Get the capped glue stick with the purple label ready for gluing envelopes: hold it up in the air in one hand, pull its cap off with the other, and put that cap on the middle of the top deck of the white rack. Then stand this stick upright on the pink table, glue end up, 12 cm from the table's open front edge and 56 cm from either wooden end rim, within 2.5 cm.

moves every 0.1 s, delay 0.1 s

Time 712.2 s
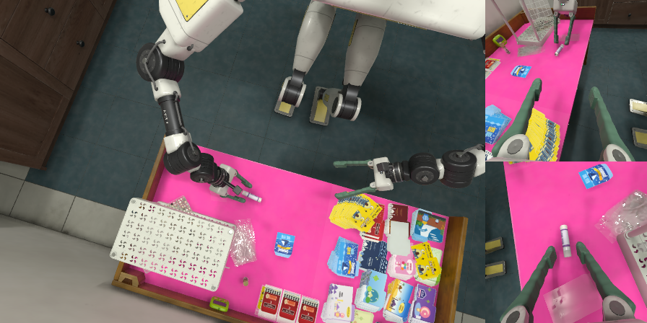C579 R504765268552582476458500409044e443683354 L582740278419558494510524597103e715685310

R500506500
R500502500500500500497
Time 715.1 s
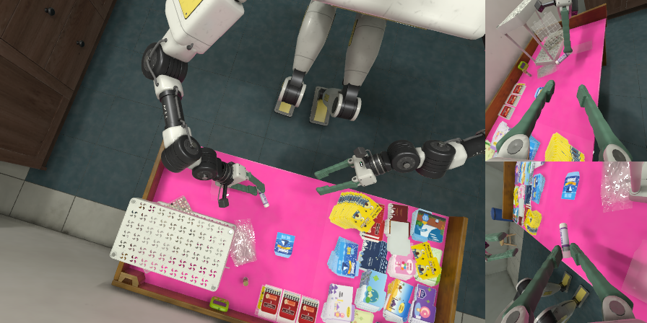C579 R518741269566571477425564483017e445686356 L562728273420554474510555583050e699698307

R511490501509512494500 L486495498494500500500e493493483
R510491501508511494500 L488496497495500500500e498477467
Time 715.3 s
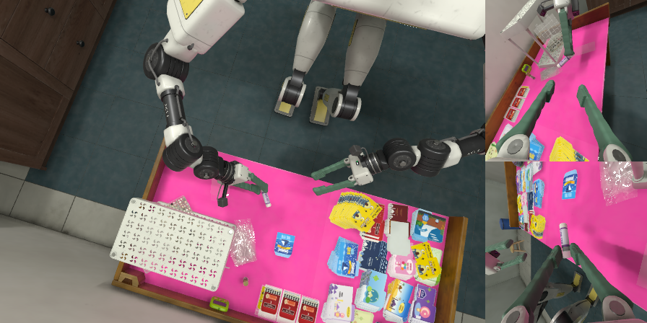C579 R520739270568569476428569495017e445687357 L559727272420552472510559580050e697697304

R509492501509510494500 L489496497495500500500e497469460
R510491501509511494500 L488497498495500500500e492468459
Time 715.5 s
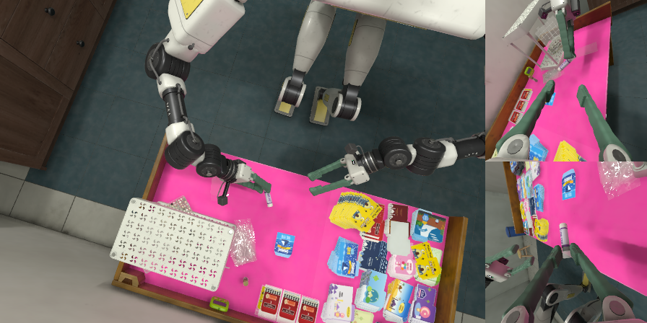C579 R522737270569568475431572506017e446689358 L556726272420551470510562578050e696690295

R511490501509512494500 L490498497496500500500e488467461
R512489501509512493500 L490499497496500500500e484467463
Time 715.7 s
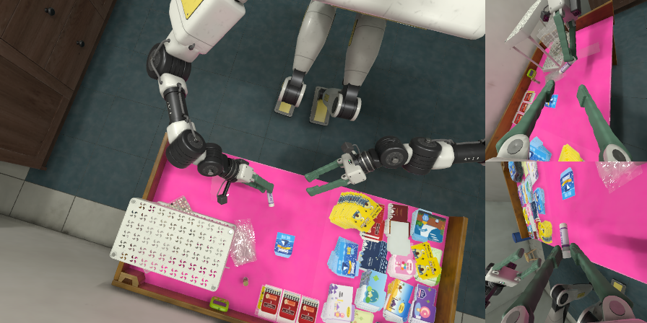C579 R525735270569567473435574517017e447690359 L554725271420550468510565576050e694683286

R512489501510513493500 L491499497495500500500e480468465
R512490502511513493500 L491500498496500500500e478472470
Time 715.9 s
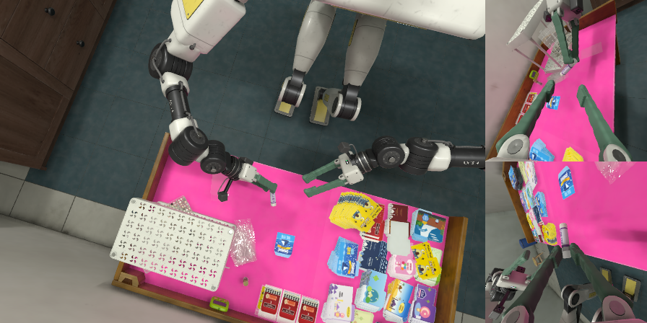C579 R527733270570565471441576528017e448692360 L551725271420549466510567573050e690676279

R512489501511513493500 L491501498496500500500e477475475
R512489501511513493500 L492501497496500500500e478479480
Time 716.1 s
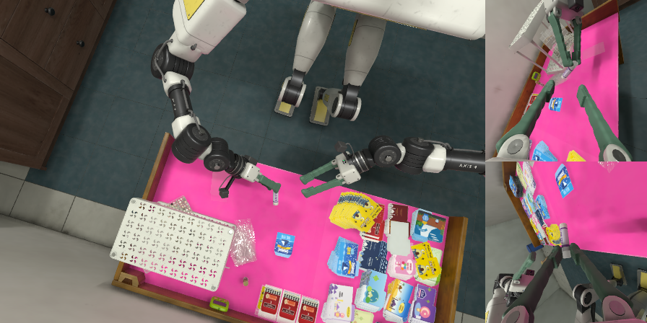C579 R530730271571564470449576540017e449693360 L549725270420548464509569571050e684670273

R512489501510514493500 L493500498497500499500e480483484
R512489501509513493500 L494500499498500499500e481486487
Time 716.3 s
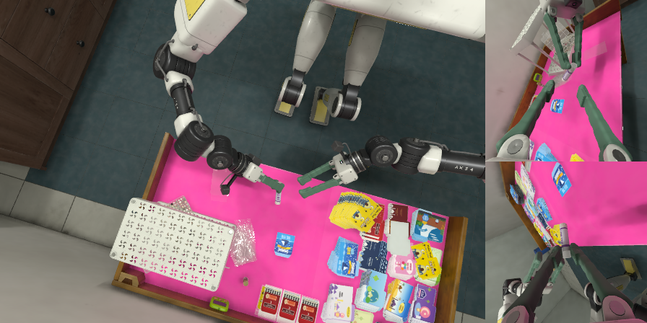C579 R532728271571563468458574552017e450694361 L548725269420547463510572569050e680666270

R511490501509511494500 L494501498497500500500e483488489
R508493501508509495500 L495501498e485491492
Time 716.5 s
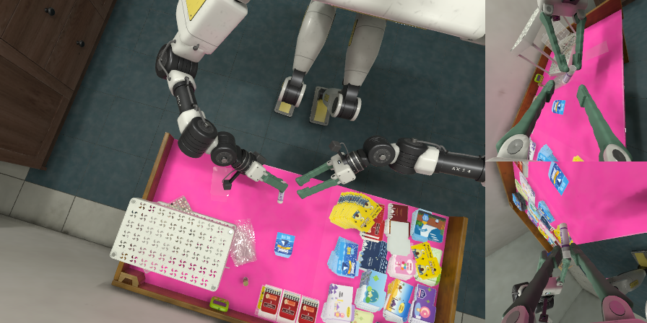C579 R535726271571562465467572561017e451696361 L547725269420546462510573568050e676664267

R506495500506507496500 L496500499498500500500e488493494
R504497500
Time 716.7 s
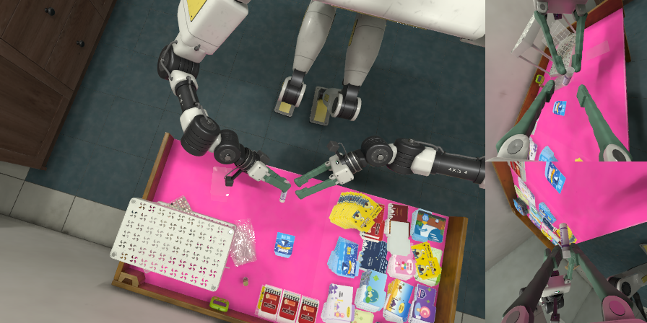C579 R537724271570561464473570567017e452696362 L546725268420545461510574567050e674662266

hold
R500500500500500500500
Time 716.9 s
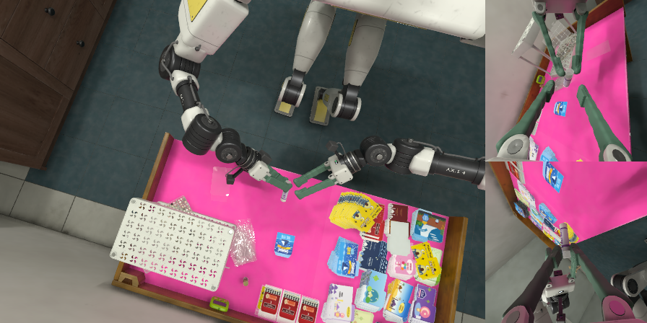C579 R537724271570561464475569568017e452697362 L545725268420545461510575566050e673662266

L500500500
L498501499500500500497
L492505496501499500500
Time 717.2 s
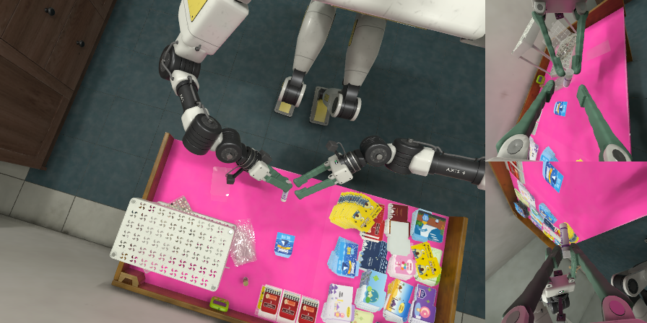C579 R537724271570561464475569568017e452696362 L545725268420545461510574566050e673662266

L485509493501499499493
L481512491501500499500
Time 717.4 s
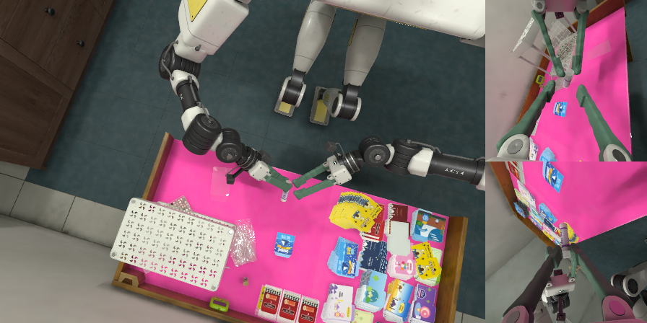C579 R537724271570561464475569568017e452696362 L543727267420546461509574567044e670663265

L481512491501500499500
L485510492
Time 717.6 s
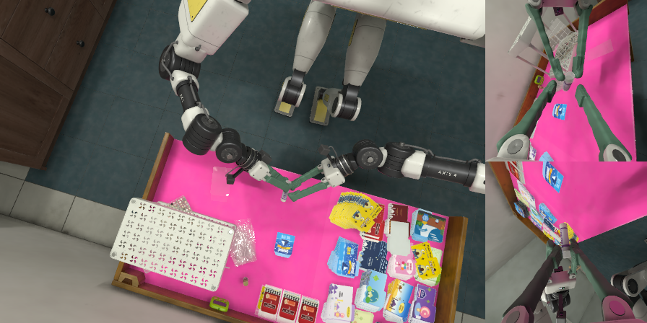C579 R537724271570561464475569568017e452696362 L538729265421546461510573567043e666664265

L489506494
L495503497
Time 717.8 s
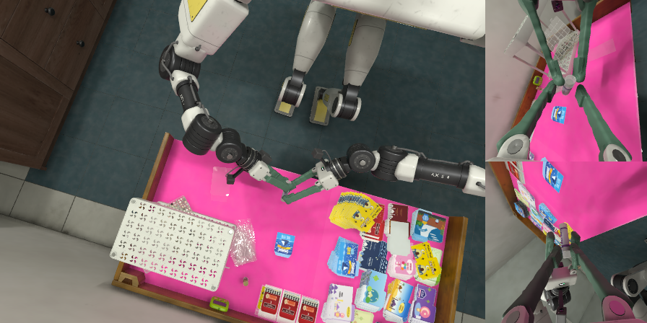C579 R537724271570561464475569568017e452696362 L535731264421547461510573567043e663664265

L499501499500500500497
hold
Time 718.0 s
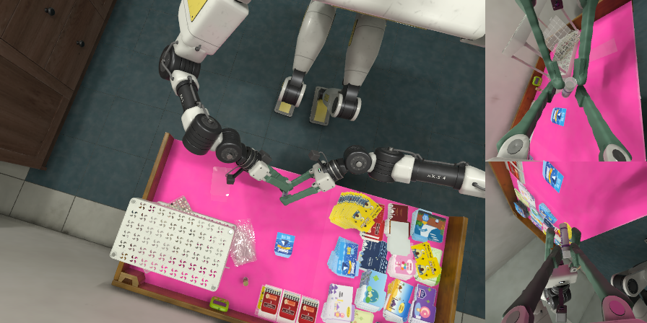C579 R537724271570561464475569568017e452696362 L534732263421547461510573567043e663664265

L500500500500500500460
L500500500500500500461
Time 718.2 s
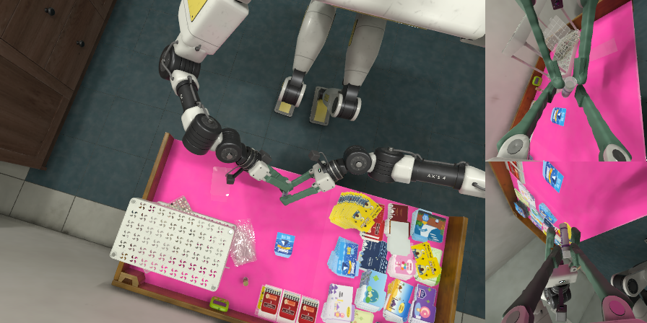C579 R537724271570561464475569568017e452696362 L534732263421547461510573567037e663664265

hold
hold
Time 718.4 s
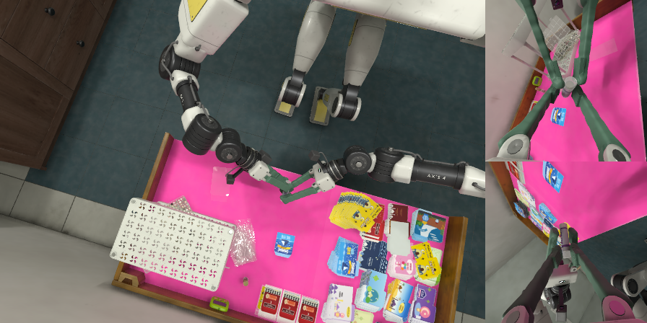C579 R537724271570561464475569568017e452697362 L534732263421547461510573567017e663664265

hold
hold
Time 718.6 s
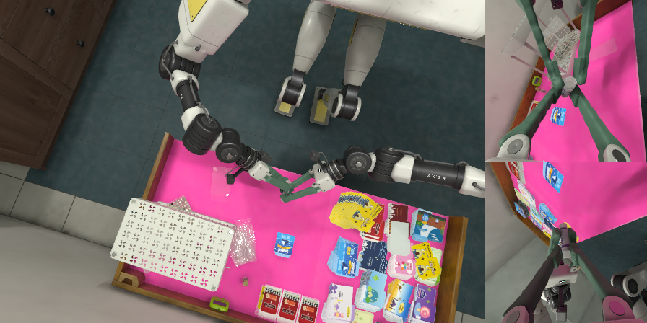C579 R537724271570561464475569568017e452697362 L534732263421547461510573567016e663664265

hold
hold
R500498502
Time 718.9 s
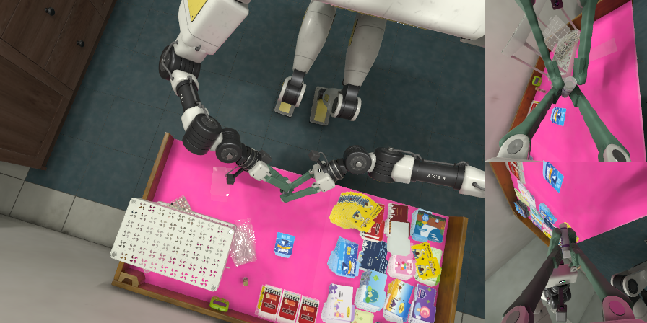C579 R537724271570561464475569568017e452696362 L534732263421547461510573567016e663664265

R501496505e494496502
R502493507e491493503
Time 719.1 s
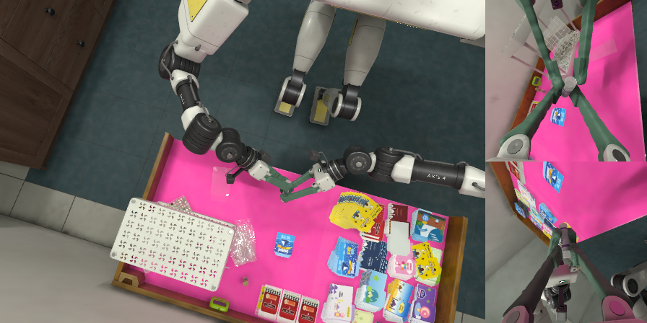C579 R537723272570561464475569568017e451696362 L534732263421547461510573567016e663664265

R501491509500500500500e490492503
R502489512e491494504
